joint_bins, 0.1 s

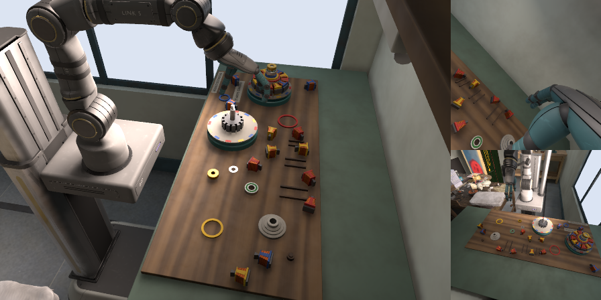R joints -2 -9 -3 97 0 56 -2, 465 4 323, 0 0 -100, 100 0 0, 81, tips 13 -10 103, 18 89 104, 3 90 105. Torso joints 528. Base. Camera 543 -639 765, -13 71 -69, 98 18 0

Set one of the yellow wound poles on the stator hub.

128 127 128 130 128 127 128 255 128 128 128 128 128 128 128 128 128 125 128 128 128
